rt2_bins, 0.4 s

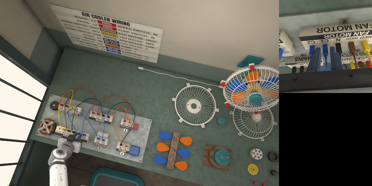R 445 231 61, 53 0 -85, 1 100 1, 19. Base. Camera 436 -116 1255, 26 6 -96, 24 -97 0

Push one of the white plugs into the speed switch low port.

0 114 127 180 155 127 106 186 128 128 128
